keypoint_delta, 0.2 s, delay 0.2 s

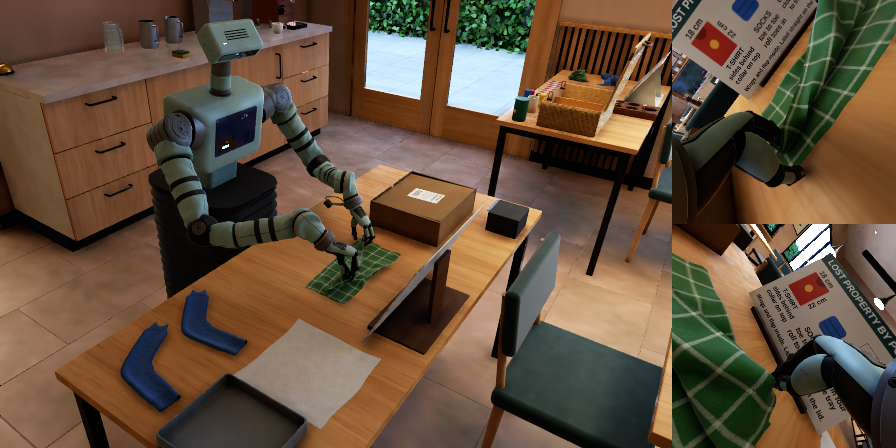R 65 899 1268, 21 97 -14, 96 -23 -13, 0, tips 11 36 104, 18 40 105, 4 36 103. L 106 955 1546, 0 100 0, -72 0 70, 32, tips 13 -17 104, 17 -61 105, 3 -61 105. Base. Camera 968, 1 50 87, 100 -2 0

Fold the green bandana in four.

R503465513504498495504498496t506533480i496477486m501492495 L500501500497499503503499497t500500500i501500500m500499500 B500500500
